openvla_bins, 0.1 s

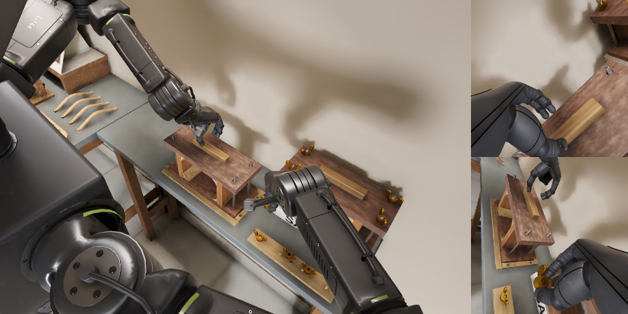R 76 100 670, -4 67 74, -7 -74 67, 6, tips 14 25 104, 14 51 105, 5 37 55, -9 35 49, -18 34 45. L -70 -50 816, -5 65 75, -67 54 -51, 37, tips 13 -15 104, 20 -65 105, 5 -65 105, -9 -34 55, -18 -33 50. Base. Camera 761, 3 -67 -74

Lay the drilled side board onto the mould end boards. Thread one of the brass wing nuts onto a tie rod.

119 117 137 128 134 135 0 128 128 128 128 128 128 128 128 128 128 128 128 128 128 128 116 117 133 125 136 141 128 128 128 128 128 128 128 128 128 128 128 128 128 128 128 128 128 128 128
